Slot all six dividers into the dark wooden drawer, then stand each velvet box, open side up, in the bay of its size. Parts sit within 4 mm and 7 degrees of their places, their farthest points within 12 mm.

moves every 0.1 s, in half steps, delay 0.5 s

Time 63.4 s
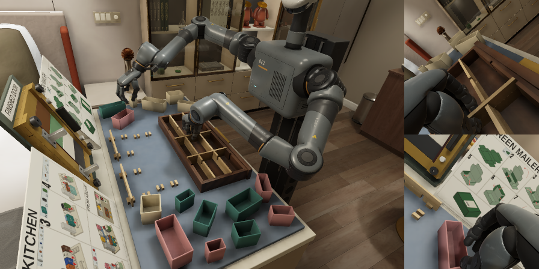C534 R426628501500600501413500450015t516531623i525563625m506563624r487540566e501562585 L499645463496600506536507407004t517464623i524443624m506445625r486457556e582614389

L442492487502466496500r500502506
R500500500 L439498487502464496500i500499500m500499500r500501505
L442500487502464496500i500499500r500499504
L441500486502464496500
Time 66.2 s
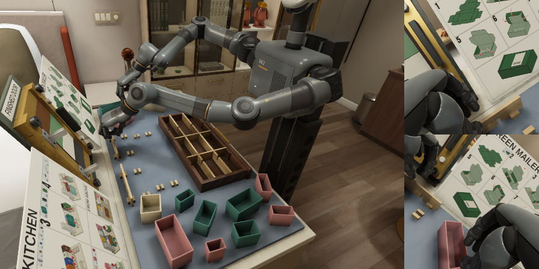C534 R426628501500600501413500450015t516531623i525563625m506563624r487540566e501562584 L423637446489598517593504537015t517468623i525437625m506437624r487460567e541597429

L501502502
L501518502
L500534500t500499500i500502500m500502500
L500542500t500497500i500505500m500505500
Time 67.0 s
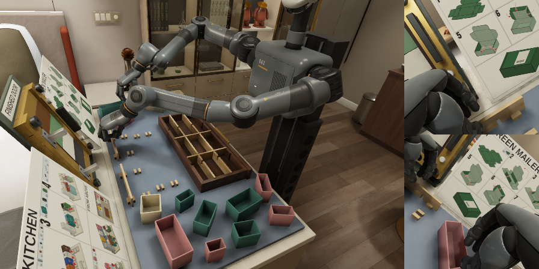C534 R426628501500600501413500450015t516531623i525563625m506563624r487540566e501563584 L422640446488598517592504539015t517468623i525437625m506437624r487460567e541597431

Lt500494500i499505500m500505500
L500500500t501491497i500504498m500503498r500500499
L500500500t502483493i499508496m500506496r500500497
L500494500t503476489i499511494m500510493
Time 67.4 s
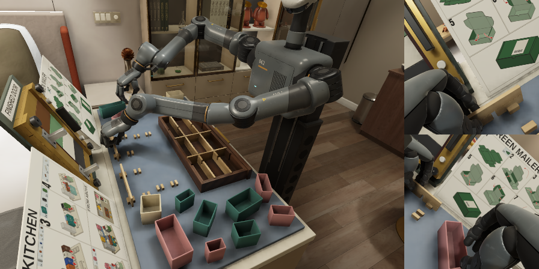C534 R426628501500600501413500450015t516531623i525563625m506563624r487540566e501563584 L422646446488598517592504539006t517465624i524443625m506443625r487460567e541599434

L500484500m500510494r500500497
L500472500t503478491i499512495r500500497e500488483
L500462500i499513495m500510495r500500497e500486483
L502456499r500500497
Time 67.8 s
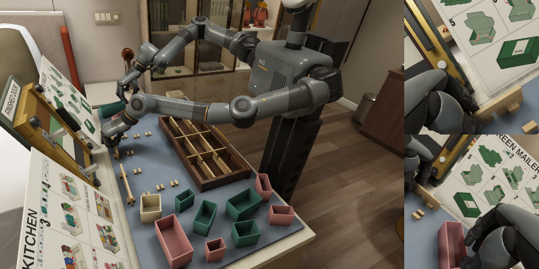C534 R426628501500600501413500450015t516531623i525563625m506563624r487540566e501563584 L422646446488598517592504539002t517464624i524445625m506446625r487460566e541599434

L500454500500502500500
L500458500r500499497
L500468500
L502484499
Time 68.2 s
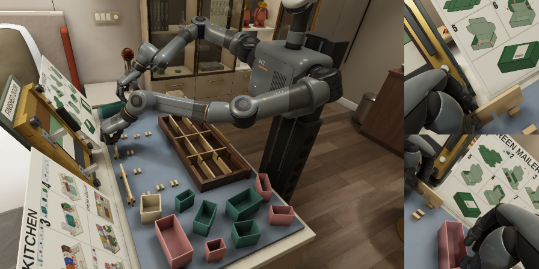C534 R426628501500600501413500450015t516531623i525563625m506563624r487540566e501563584 L422642446488598517592505539000t517462623i524445624m506446624r487459562e541598433

Lr500499498
L500500500
hold
L503500500
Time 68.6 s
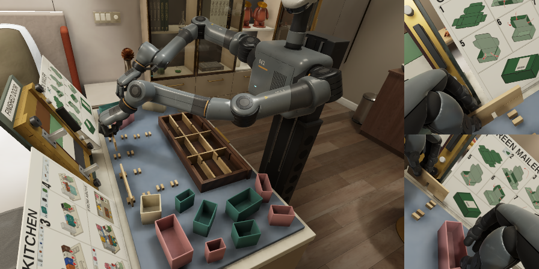C534 R426628501500600501413500450015t516531623i525563625m506563624r487540566e501563584 L422633446488598517592505538000t517462623i524445625m506446624r487459559e540595430

L513500498500506500500
L527500493500512500500
L547498486501522502500
L563498482501528502500
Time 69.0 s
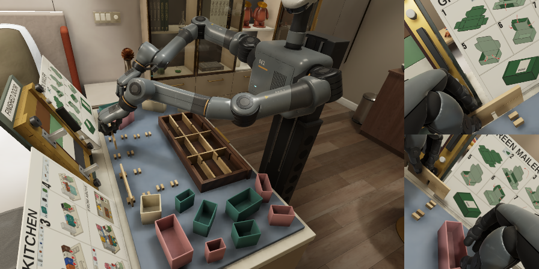C534 R426628501500600501413500450015t516531623i525563625m506563624r487540566e501563584 L422632446488598517592504539000t517462623i524445625m506446624r486458557e540594430

L574498479501534502500
L576498483502536499500e555528426
L577498484502536499500e554518432
L576498485502538499500
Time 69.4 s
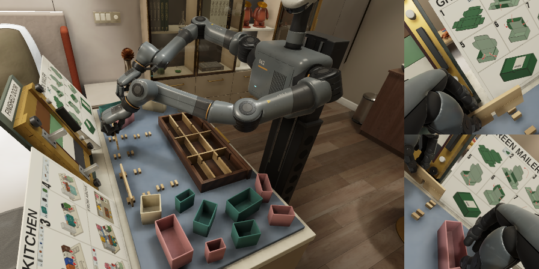C534 R426628501500600501413500450015t516531623i525563625m506563624r487540566e501563584 L426632445489598517594505533000t517462623i524445625m506446624r486458556e542597425

L577498484502538499500
L578496481503538500500
L576498483503538500500
L576498483502538499500
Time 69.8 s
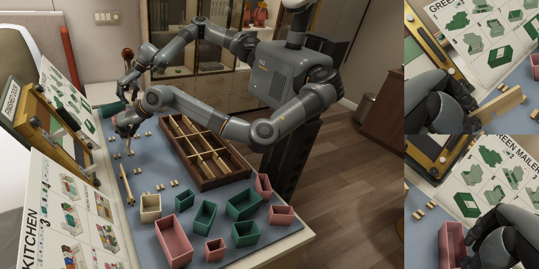C534 R426628501500600501413500450015t516531623i525563625m506563624r487540566e501563584 L441632441493598520599506509000t517462623i524445625m506446624r486458556e553605409

L577498484502538499500
L577498484502538499500
L576498483503538498500
L576496483503538498500
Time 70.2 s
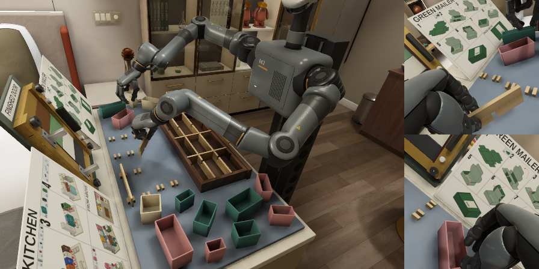C534 R426628501500600501413500450015t516531623i525563625m506563624r487540566e501562584 L458632438498597522598507482000t517462623i524445625m506446624r486458556e565609397

L576496483502536499500
L576498483502536499500
L576498483502538499500
L576498483502538499500
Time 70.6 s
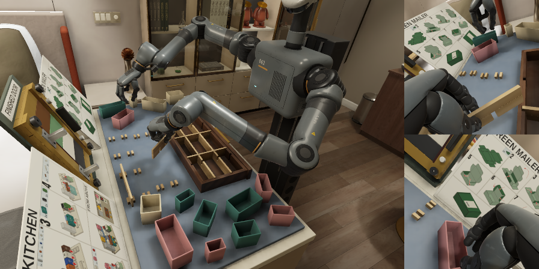C534 R426628501500600501413500450015t516531623i525563625m506563624r487540566e501562584 L475632435504597522589507456000t517462623i524445625m506446624r486458556e577610389

L574498484500538497500
L576498485502538496500
L573500485503536498500
L564504486502532499500
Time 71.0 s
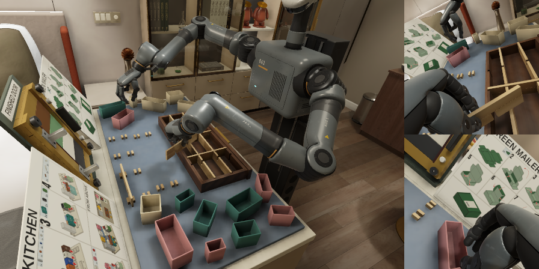C534 R426628501500600501413500450015t516531623i525563625m506563624r487540566e501562584 L491631431510597521574507434000t517462623i524445625m506446624r486458556e586610385

L548510488500524497500
L530512494500514497500
L513510498502508499500
hold
